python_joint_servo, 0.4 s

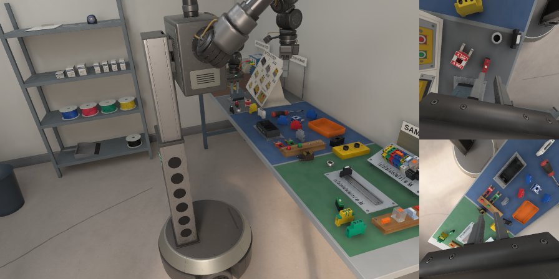R joints 138 21 -126 133 -48 23 -129, 388 -169 357, -1 0 -100, 57 82 0, 21. L joints 93 62 -125 124 -62 -16 54, 360 402 102, 0 0 -100, -100 5 0, 21. Torso joints 823. Base. Camera -192 -1201 698, 19 86 -48, 96 -26 -8
right.servo_j([2.413, 0.364, -2.208, 2.327, -0.841, 0.396, -2.246])
right.gripper.move(0.021)
left.servo_j([1.616, 1.091, -2.173, 2.160, -1.080, -0.279, 0.946])
left.gripper.move(0.021)
torso.move(0.823)
base.move(0.000, 0.000, 0.000)

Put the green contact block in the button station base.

right.servo_j([2.238, 0.665, -2.210, 2.418, -1.068, 0.200, -2.156])
left.servo_j([1.580, 1.089, -2.184, 2.128, -1.040, -0.297, 0.847])
